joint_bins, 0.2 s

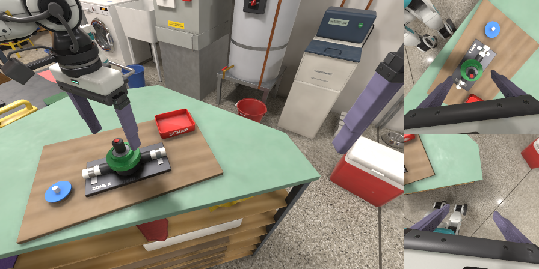R joints -19 132 42 114 132 -88 46, 356 -259 250, 0 0 -100, 0 -100 0, 128. L joints 110 49 -99 103 -76 93 -149, 451 234 143, 0 0 -100, 37 93 0, 112. Torso joints 364. Base. Camera 151 6 456, 71 5 -70, 7 -100 0

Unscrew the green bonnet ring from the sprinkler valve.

128 128 128 128 128 128 128 255 118 130 125 133 119 119 118 207 128 128 128 128
